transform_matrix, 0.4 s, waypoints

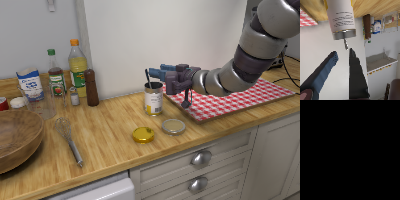R 744 -383 184, 88 -45 -12, 46 89 0, 46. Camera 467 406 493, 31 -83 -46, -94 -34 -1
matrix: -0.105 0.457 0.883 0.744 0.058 0.890 -0.453 -0.383 -0.993 0.004 -0.120 0.184; gripper: 0.046

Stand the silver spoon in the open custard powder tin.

matrix: -0.301 0.461 0.835 0.681 0.165 0.888 -0.430 -0.352 -0.939 0.009 -0.343 0.219; gripper: 0.116
